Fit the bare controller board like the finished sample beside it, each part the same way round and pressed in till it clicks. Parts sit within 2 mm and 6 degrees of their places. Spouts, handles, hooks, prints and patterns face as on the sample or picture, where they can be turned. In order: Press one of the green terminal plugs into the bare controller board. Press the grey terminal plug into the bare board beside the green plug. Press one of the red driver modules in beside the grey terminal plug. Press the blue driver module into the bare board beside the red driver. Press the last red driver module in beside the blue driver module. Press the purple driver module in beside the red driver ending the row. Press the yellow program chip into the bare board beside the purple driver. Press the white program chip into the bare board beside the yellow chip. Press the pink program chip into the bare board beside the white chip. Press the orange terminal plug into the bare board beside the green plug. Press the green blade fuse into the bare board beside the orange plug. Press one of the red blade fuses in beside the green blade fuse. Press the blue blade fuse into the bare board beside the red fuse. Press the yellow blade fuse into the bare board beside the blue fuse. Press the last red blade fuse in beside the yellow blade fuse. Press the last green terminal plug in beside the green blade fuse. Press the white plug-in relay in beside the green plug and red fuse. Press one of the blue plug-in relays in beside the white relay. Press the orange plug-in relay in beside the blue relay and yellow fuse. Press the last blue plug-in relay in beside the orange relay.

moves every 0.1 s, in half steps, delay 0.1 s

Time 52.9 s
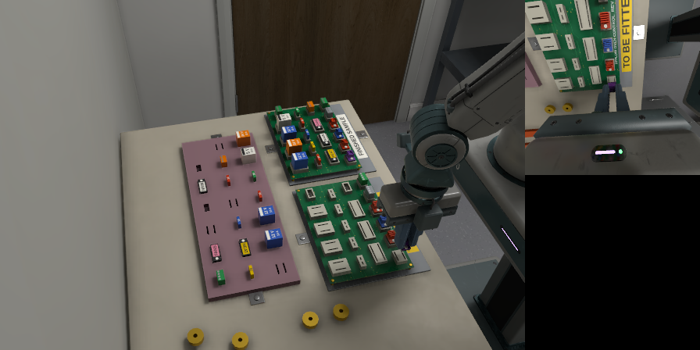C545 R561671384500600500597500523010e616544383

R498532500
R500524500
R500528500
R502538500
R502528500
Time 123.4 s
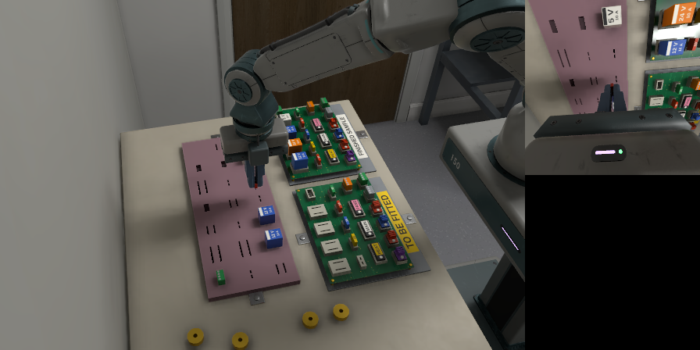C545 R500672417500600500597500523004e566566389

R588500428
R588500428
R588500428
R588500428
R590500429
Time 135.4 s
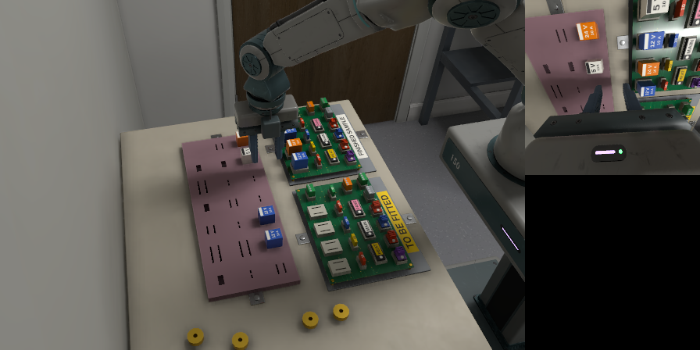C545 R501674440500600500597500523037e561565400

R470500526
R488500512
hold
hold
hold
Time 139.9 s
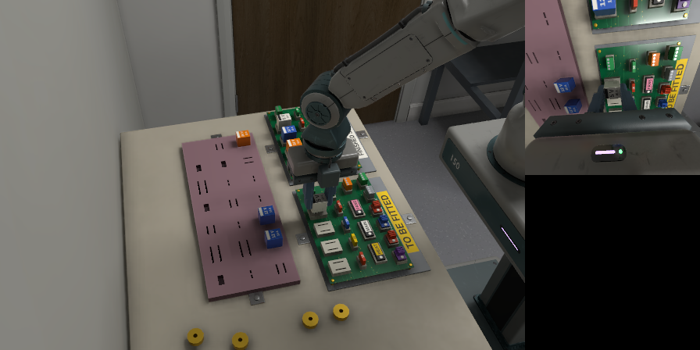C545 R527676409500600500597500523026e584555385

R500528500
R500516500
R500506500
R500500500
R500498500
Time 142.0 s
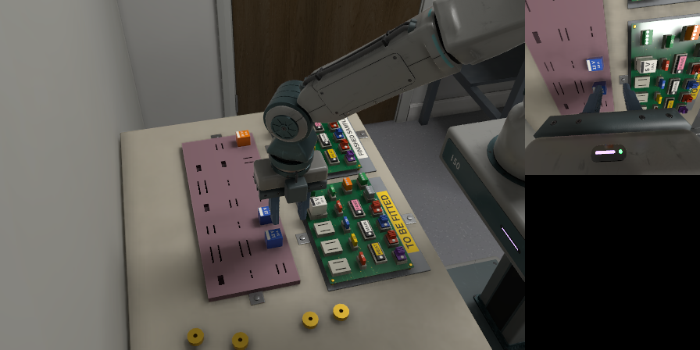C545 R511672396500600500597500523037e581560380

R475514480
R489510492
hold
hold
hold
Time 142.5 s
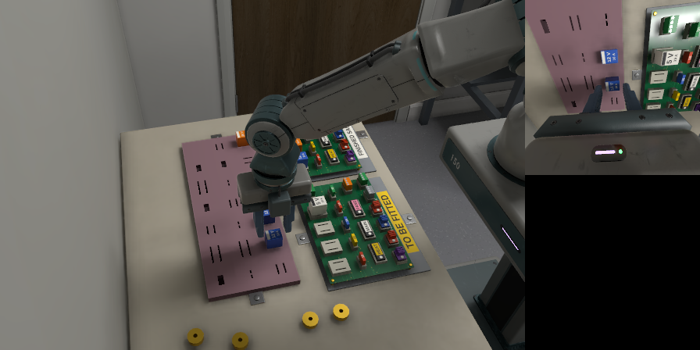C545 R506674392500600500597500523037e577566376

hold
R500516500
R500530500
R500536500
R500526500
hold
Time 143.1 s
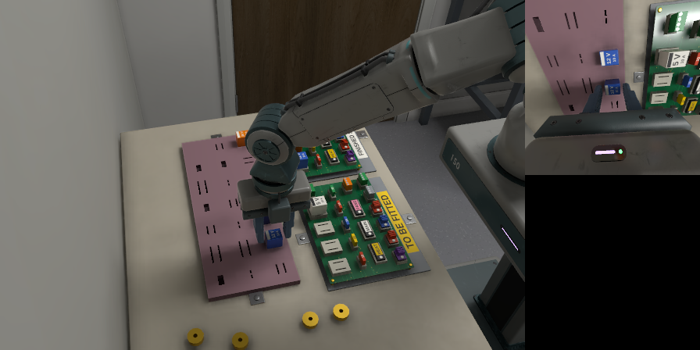C545 R506679392500600500597500523037e575568376

R500504500
hold
hold
R500502500500500500462
hold
hold
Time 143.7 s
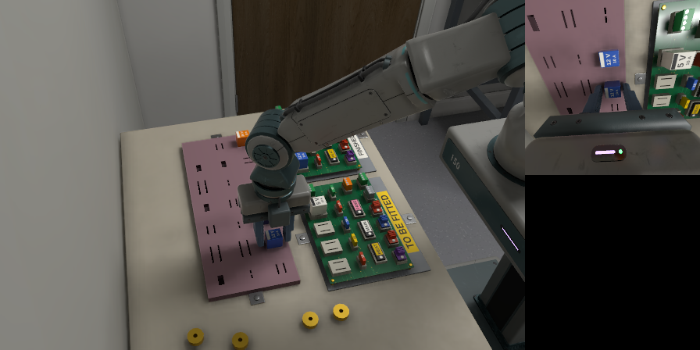C545 R506680392500600500597500523029e574569376

hold
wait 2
R500482500
R502462502
R510450503
R523452508
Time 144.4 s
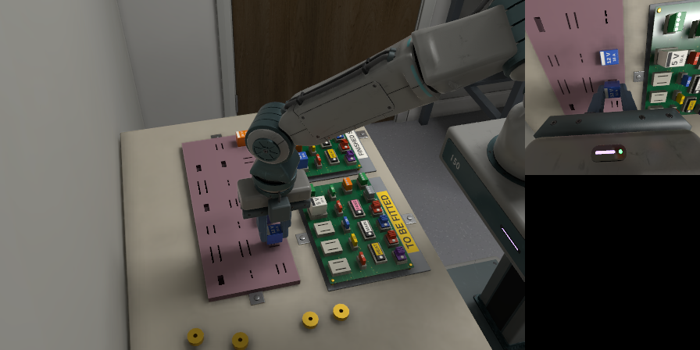C545 R506676392500600500597500523026e576567376

R543456511
R562462518
R580476522
R585490525e554458514
R572498521
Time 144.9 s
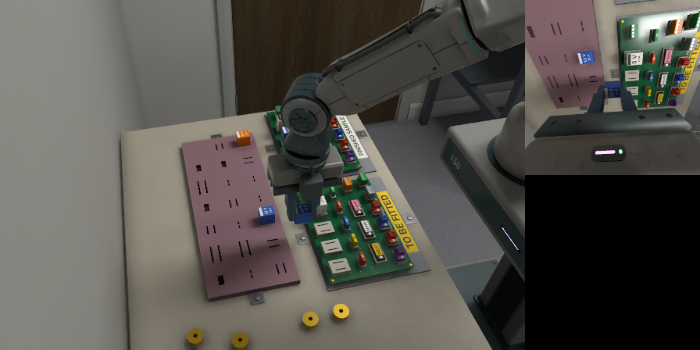C545 R520667396499600500597501523026e587556380

R551500514
R525502506
hold
R502500500
hold
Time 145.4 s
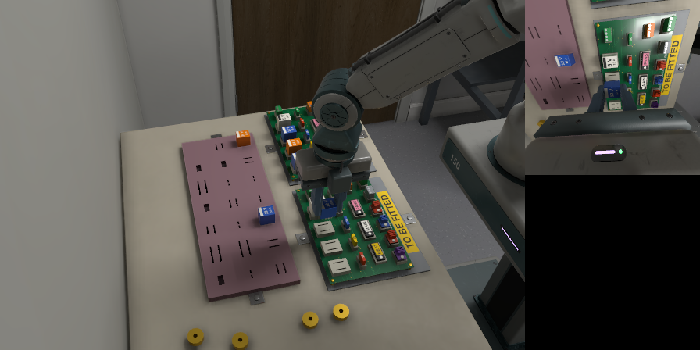C545 R529667399500600500597500523026e594551382

hold
hold
R498528500
R498554500
R500554502
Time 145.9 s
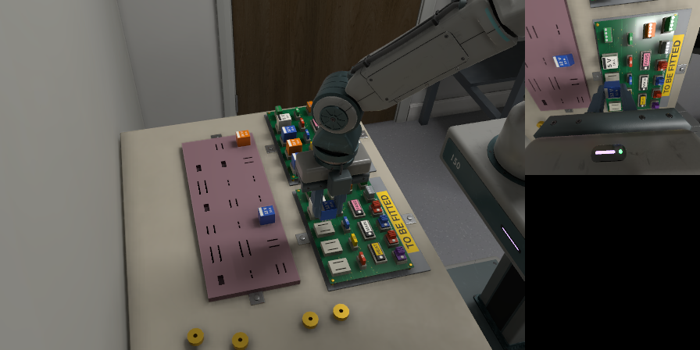C545 R529670399500600500597500523026e593551382

R500532500
R500528500
R500536500
R500528500
R500516500
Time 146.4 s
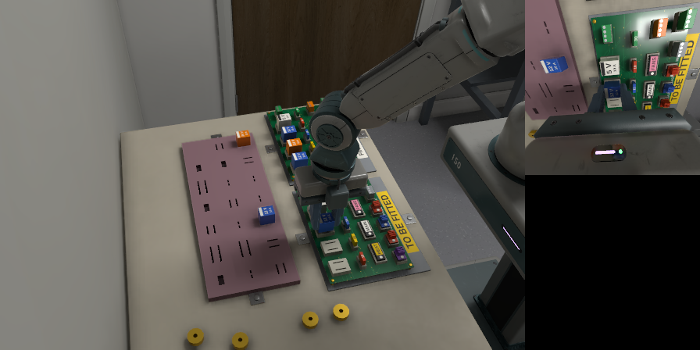C545 R529677399500600500597500523027e587555381

R498502500500500500500
hold
hold
hold
hold
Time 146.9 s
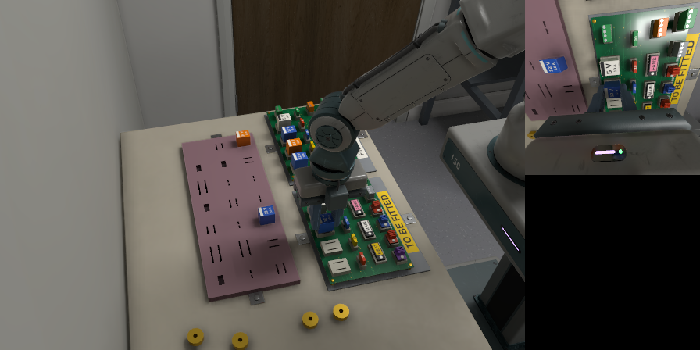C545 R529677399500600500597500523026e587556380

R496502499500500500511
hold
R498502500
hold
R502492500
R500474500
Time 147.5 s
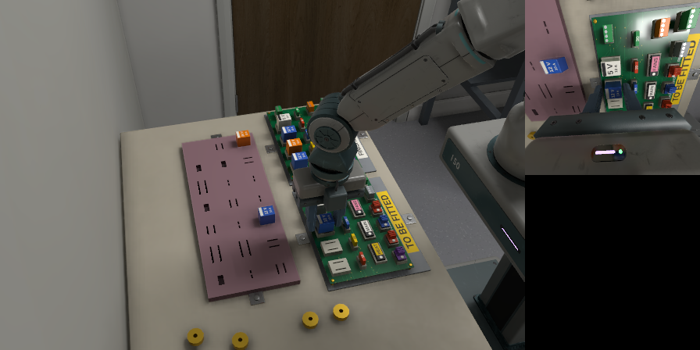C545 R529678399500600500597500523037e587556380

R495460507
R484468526
R468486552
R449498579
R439500596
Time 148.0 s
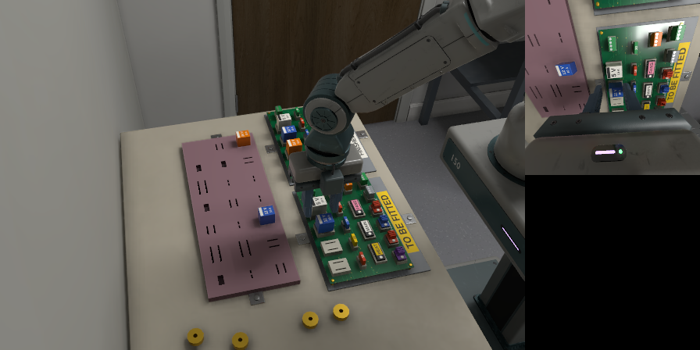C545 R526672404500600500597500523037e587553384

R436500603
R436500603e431528540
R434500603e433532542
R434500603e434534547
R434500603500500502500e437534555
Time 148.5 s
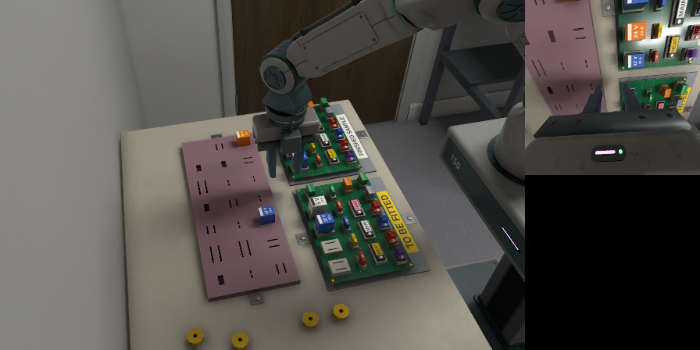C545 R510671428500600500597500523037e570560394

R436500603e439536557
R436500602
R439504594
R455512572
R473518546
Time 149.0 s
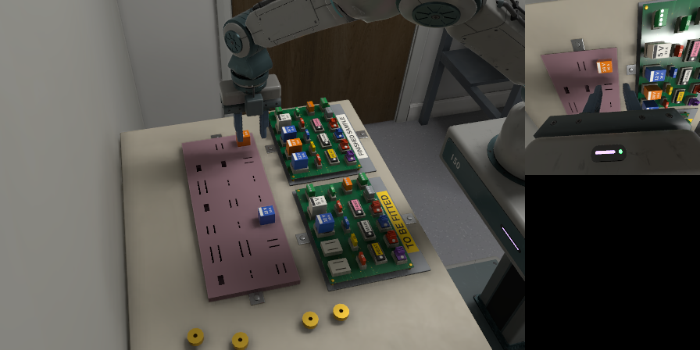C545 R494672453500600500597500523037e555569408

R487512518
R495504505
hold
hold
hold
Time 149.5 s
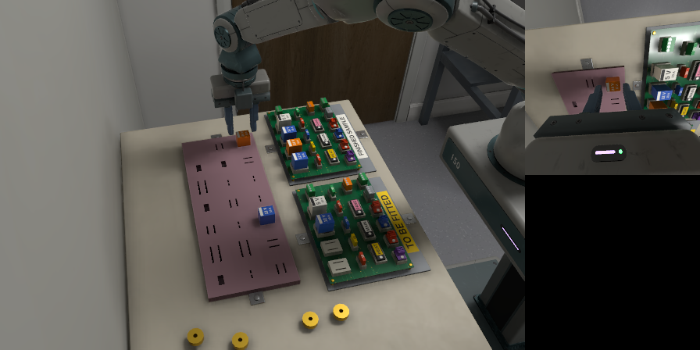C545 R490674460500600500597500523037e551573413

R502514498
R502528498
R502534498
R500526500
R502514500
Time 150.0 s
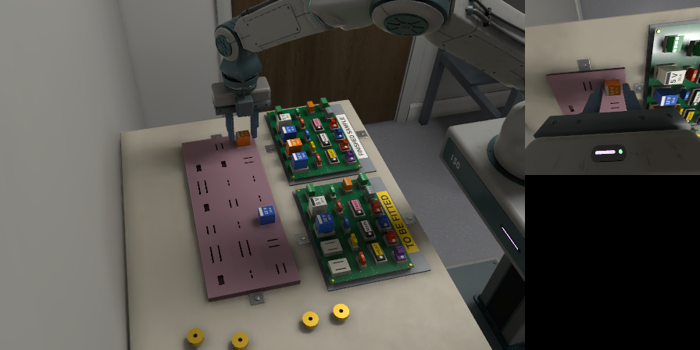C545 R490679459500600500597500523037e550575413

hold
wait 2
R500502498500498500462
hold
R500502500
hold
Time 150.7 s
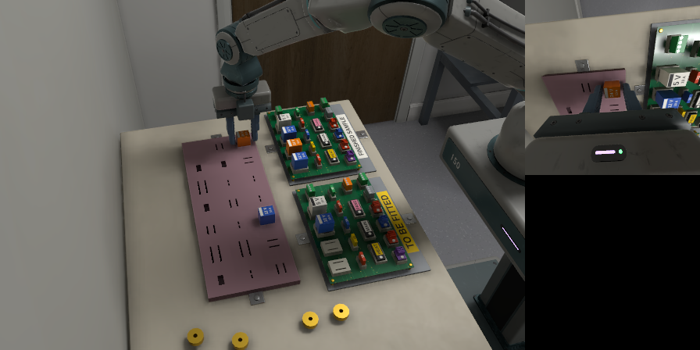C545 R490680459500600500597500523037e549576413

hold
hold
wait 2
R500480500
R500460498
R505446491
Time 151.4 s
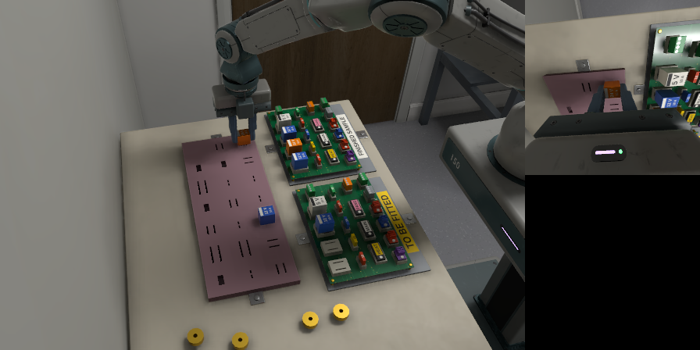C545 R490678459500600500597500523026e550575413

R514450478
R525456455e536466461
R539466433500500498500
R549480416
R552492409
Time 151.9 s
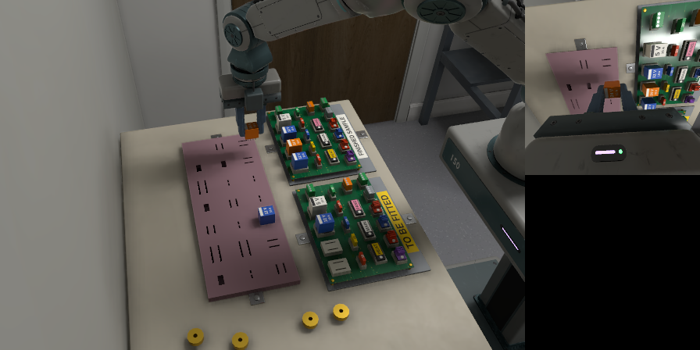C545 R496668449500600500597500523027e557567406

R555500407
R555500405
R555500405
R555500405e560476451
R555500405
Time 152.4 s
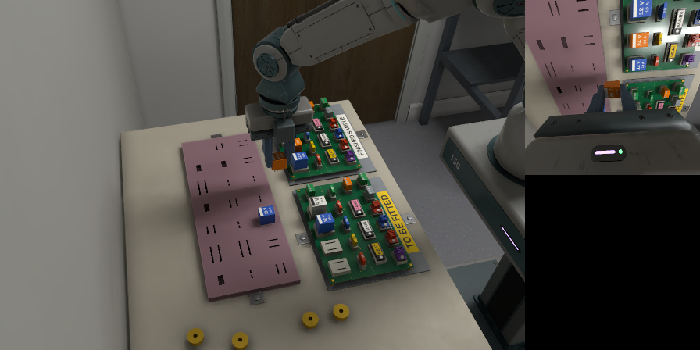C545 R510667426500600500597500523026e572558394

R555500405
R555498407
R555500407
R555500405
R552500409
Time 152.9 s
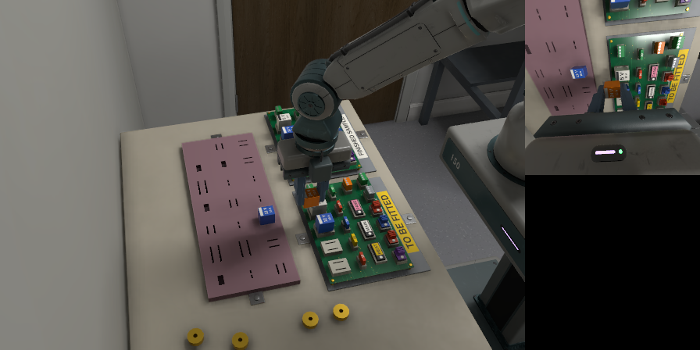C545 R524667402500600500597500523026e587553384

R541500427e547496471
R530500450e534500477
R514500474e516500486
Re507500497
hold
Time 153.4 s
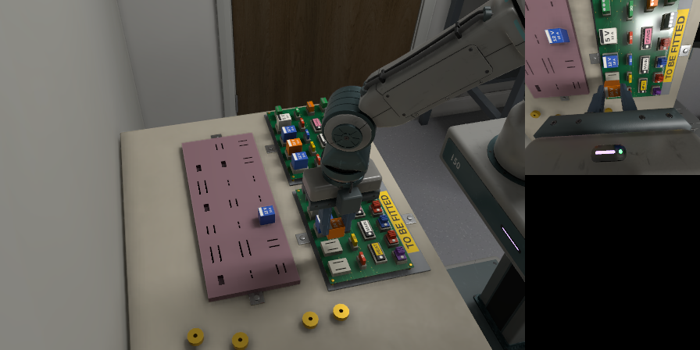C545 R532667388500600500597500523026e598551378

R500500502
hold
hold
hold
R500526500
R500548500
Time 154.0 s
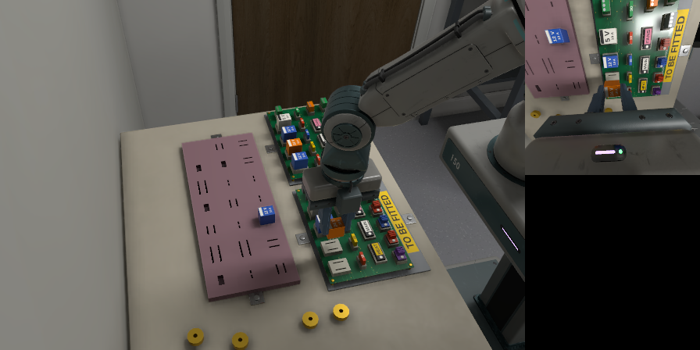C545 R532667388500600500597500523026e598552379

R500548500
R500528500
R502528500
R502536498500500500500
R502534498
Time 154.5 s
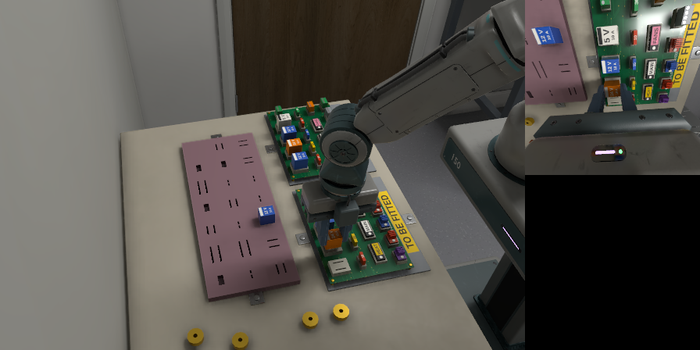C545 R531675389499600500597501523026e593555377

R502526498
R502520498
R502512498
hold
hold
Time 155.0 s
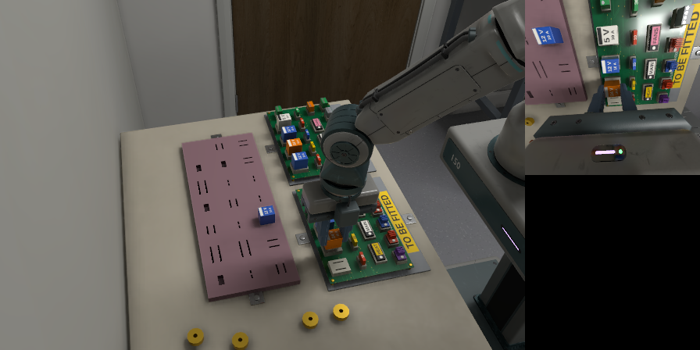C545 R531675389499600500597501523026e594555376

R500502500
R500494500
hold
R502494500
R502502500
R500508500
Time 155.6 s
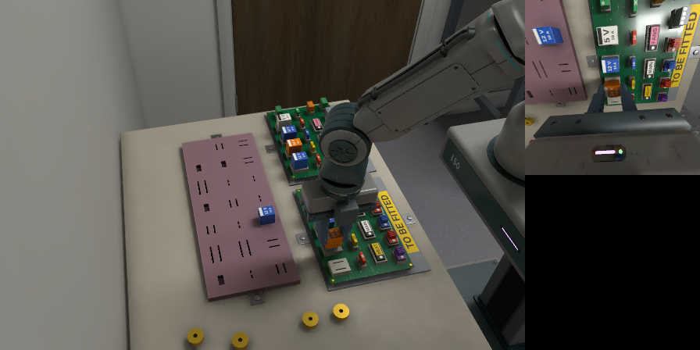C545 R532674389500600500597500523026e594555377

R500518500494500497500
R500524500490500497500
R502522498502500500500
R503520496517500505500
R503518496514500502500
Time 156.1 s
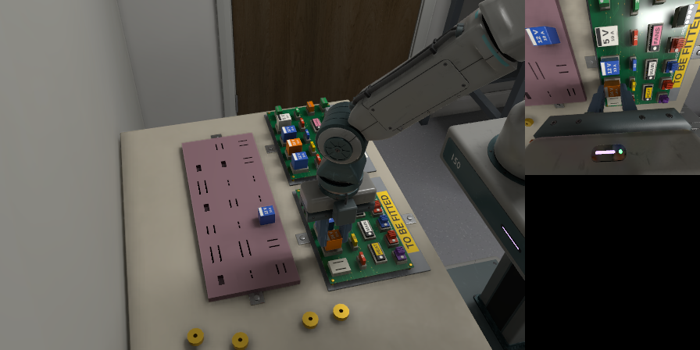C545 R531676389501600497597500523026e591555378

R500516500498500498500
R500516500490500497500
hold
hold
R500524498
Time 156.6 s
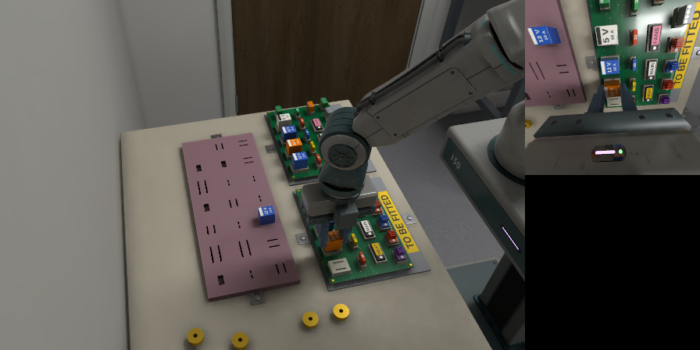C545 R532676389500600500597500523026e593556376

R500532498
R500524498
R500514498
R500506498
R500502498
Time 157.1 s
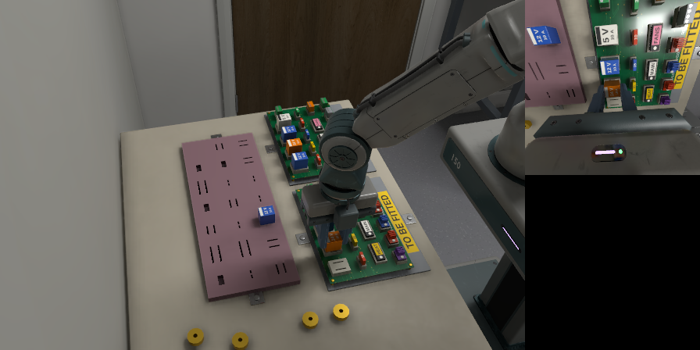C545 R532677389500600500597500523026e592556376

hold
hold
R500502500500500500511
hold
hold
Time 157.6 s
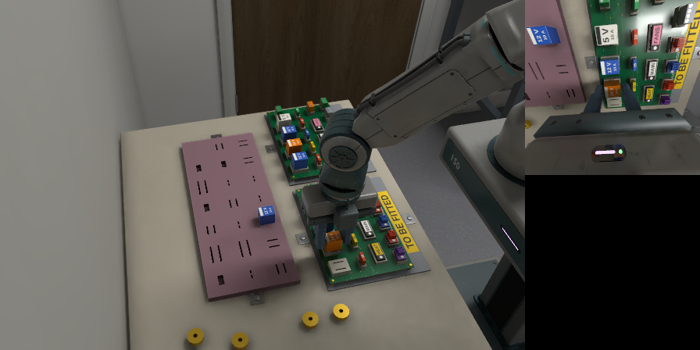C545 R532677389500600500597500523037e593556376

R500500500
R500496500
R500480500
R496466501
R480468513
R455484528
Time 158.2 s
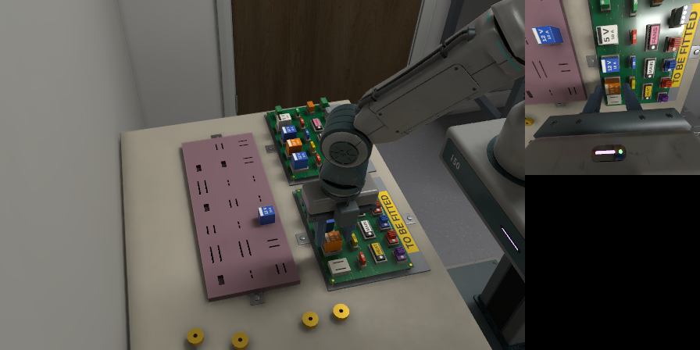C545 R531673388500600500597500523037e594554377

R429496544
R411500553
R404500558
R406502559
R426510545e437538515
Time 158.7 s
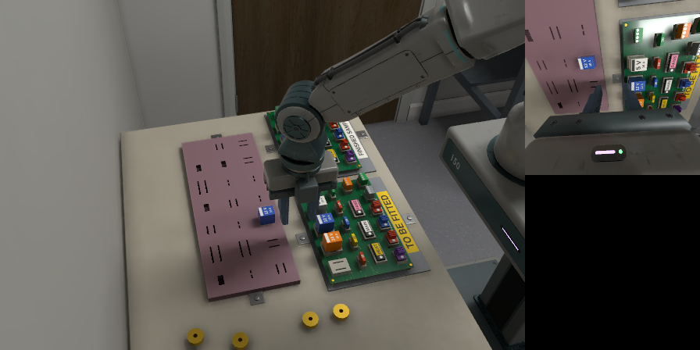C545 R514671399500600500597500523037e582559381

R451518531e454532507
R478516513e475520502
Re491508503
hold
hold
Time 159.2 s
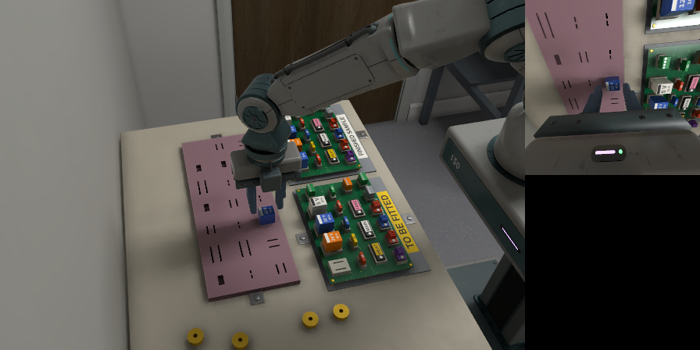C545 R503674406500600500597500523037e572565383

hold
hold
R500516500
R500530500
R500536500
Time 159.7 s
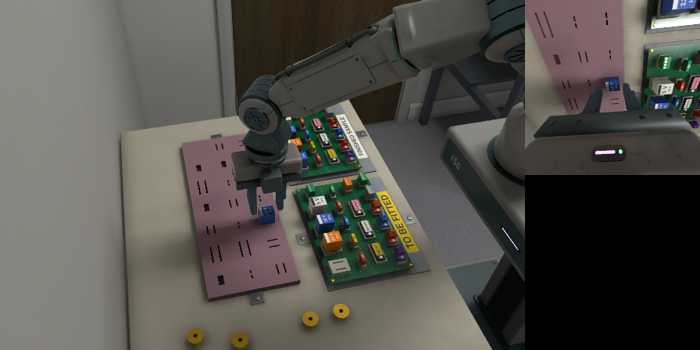C545 R503676406500600500597500523037e572566383

R500526502
R500514500498500500500
hold
R500500500
hold
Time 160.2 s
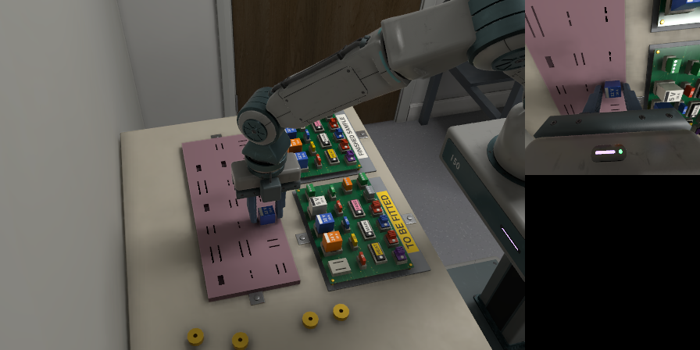C545 R503680406500600500597500523037e569568383

hold
R500502500500500500462
hold
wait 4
R500482502
R502462500
